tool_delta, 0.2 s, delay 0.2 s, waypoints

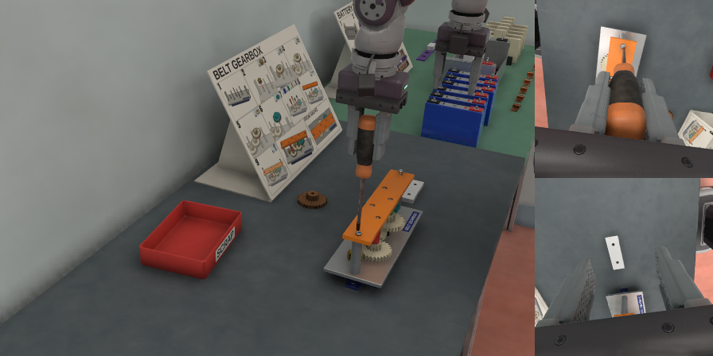R 401 460 1290, -1 100 1, 89 1 -45, 62. L 160 425 900, 0 100 0, -89 0 45, 30. Base. Camera 1541, 1 47 88, 100 -2 0

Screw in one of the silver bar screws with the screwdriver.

R500500500499499501500 L501500500500500395491 B501499500
